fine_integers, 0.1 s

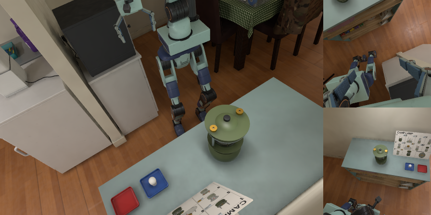R 216 -265 1215, 0 0 -100, 0 -100 0, 138. Base. Camera 1070 -361 1706, -63 7 -77, 34 92 -20
21595,-26519,121529,31414,-2,3,13800,0,0,0

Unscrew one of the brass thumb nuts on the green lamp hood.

21632,-26538,121514,31416,5,-6,13800,746,-649,0
